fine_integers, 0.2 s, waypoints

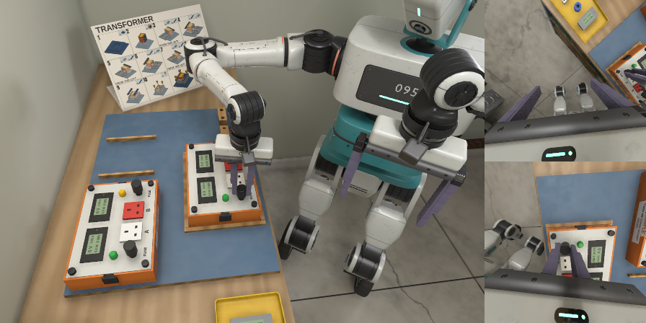R 394 -283 106, 0 0 -100, 39 -92 0, 25. L 440 22 293, 0 0 -100, 0 -100 0, 128. Base. Camera 890 -56 771, -63 -29 -72, -45 89 4
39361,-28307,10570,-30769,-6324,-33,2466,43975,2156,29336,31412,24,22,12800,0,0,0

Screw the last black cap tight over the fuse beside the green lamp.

39401,-28344,10664,-31415,262,-30,1264,44004,2246,29316,31410,25,23,12800,-49,1,-1
